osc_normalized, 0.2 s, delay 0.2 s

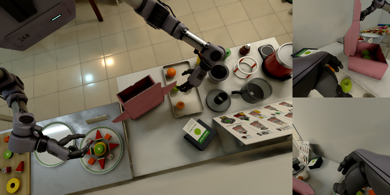R 403 -165 248, 3 77 -64, 100 -4 0, 31, tips 15 24 124, 22 69 125, 5 69 125, -11 40 66, -27 38 60. L 405 384 105, -44 -35 -83, -59 81 -2, 70, tips 15 -4 124, 24 -89 126, 5 -89 126, -11 -41 66, -27 -38 60. Base. Camera 625 90 938, -30 10 -95, 58 80 -10

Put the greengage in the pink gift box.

[0.000, 0.000, 0.000, 0.000, 0.000, 0.000, 0.36, 0.000, 0.000, 0.000, 0.000, 0.000, 0.000, 0.000, 0.000, 0.000, 0.000, 0.000, 0.000, 0.000, 0.000, 0.000, -0.003, -0.006, -0.009, 0.001, 0.004, -0.003, -0.46, 0.000, 0.000, 0.000, 0.000, 0.000, 0.000, 0.000, 0.000, 0.000, 0.000, 0.000, 0.000, 0.000, 0.000, 0.000, 0.000, 0.000, 0.000]
